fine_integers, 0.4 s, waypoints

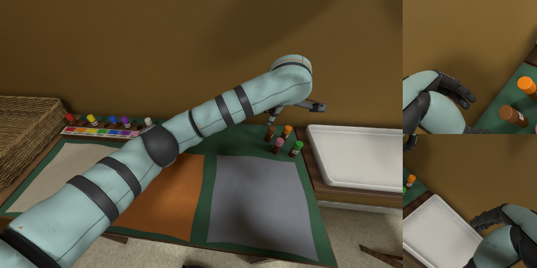R 423 -369 257, 0 0 -100, 100 0 0, 81, tips 13 -10 103, 18 89 104, 3 90 105. L 611 -100 116, 0 1 -100, -100 7 0, 41, tips 13 -13 105, 17 -66 106, 3 -66 106. Base. Head 12 34. Camera 216 15 468, 63 17 -76, 19 -98 -5
42250,-36917,25724,-22204,-22191,15,8060,1259,-1034,10330,1784,8897,10428,338,8961,10529,61112,-9988,11621,-21346,22984,142,4059,1290,-1299,10473,1734,-6615,10580,327,-6621,10555,0,0,0,2022,5993

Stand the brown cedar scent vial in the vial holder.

42265,-36876,25735,-22200,-22190,-6,8060,1258,-1031,10331,1785,8896,10429,337,8961,10529,61339,-12417,6998,-21331,23007,-34,4067,1303,-1220,10476,1720,-6577,10571,331,-6641,10550,25,-4,-3,2019,5991
